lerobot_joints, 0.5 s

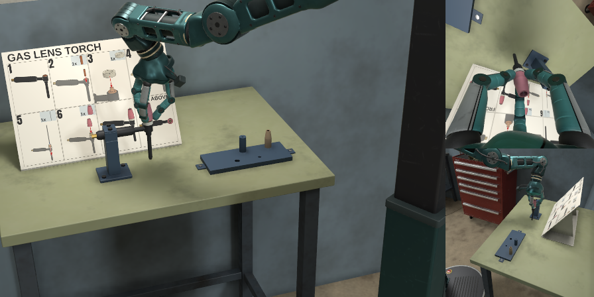R joints -14 55 33 -23 -108 -50, 614 107 1010, 10 15 -98, 48 86 18, 21, tips 0 -18 152, 16 9 152, -17 10 152. Torso joints 823. Base. Camera -671 1143 1771, 62 -63 -46, -72 -70 -2
{"j1.pos": -13.6, "j2.pos": 55.3, "j3.pos": 33.2, "j4.pos": -22.6, "j5.pos": -107.9, "j6.pos": -50.0, "grip.pos": 14, "thumb_x.pos": 0.0, "thumb_y.pos": -17.7, "thumb_z.pos": 152.2, "index_x.pos": 16.4, "index_y.pos": 9.5, "index_z.pos": 152.2, "middle_x.pos": -16.6, "middle_y.pos": 9.6, "middle_z.pos": 151.8, "t1.pos": 822.7, "forward.pos": 0.0, "left.pos": 0.0, "turn_left.pos": 0.0}

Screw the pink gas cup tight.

{"j1.pos": -11.0, "j2.pos": 57.4, "j3.pos": 28.8, "j4.pos": 5.0, "j5.pos": -113.4, "j6.pos": 10.4, "grip.pos": 4, "thumb_x.pos": 0.0, "thumb_y.pos": -8.9, "thumb_z.pos": 148.0, "index_x.pos": 5.1, "index_y.pos": 2.9, "index_z.pos": 146.7, "middle_x.pos": -6.7, "middle_y.pos": 4.2, "middle_z.pos": 146.8, "t1.pos": 822.7, "forward.pos": 0.1, "left.pos": 0.0, "turn_left.pos": 0.0}
